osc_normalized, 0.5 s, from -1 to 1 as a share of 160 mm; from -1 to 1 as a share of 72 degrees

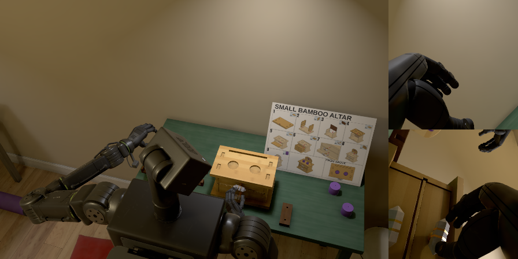R 439 -100 111, 99 -11 -5, 12 91 41, 28, tips 13 19 104, 18 59 105, 3 59 105, -11 60 102, -23 61 92. L 510 272 266, 66 -24 -71, -67 24 -70, 43, tips 12 -11 104, 18 -67 105, 3 -67 105, -10 -67 102, -24 -69 92. Base. Camera -415 -268 1342, 66 25 -70, 30 -95 -6

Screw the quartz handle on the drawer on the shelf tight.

[0.003, 0.001, 0.002, -0.798, -0.005, 0.001, 0.32, 0.000, 0.000, 0.000, 0.000, 0.000, 0.000, 0.000, 0.000, 0.000, 0.000, 0.000, 0.000, 0.000, 0.000, 0.000, -0.002, 0.001, 0.001, 0.000, 0.000, 0.000, -0.07, 0.000, 0.000, 0.000, 0.000, 0.000, 0.000, 0.000, 0.000, 0.000, 0.000, 0.000, 0.000, 0.000, 0.000, 0.000, 0.000, 0.000, 0.000]
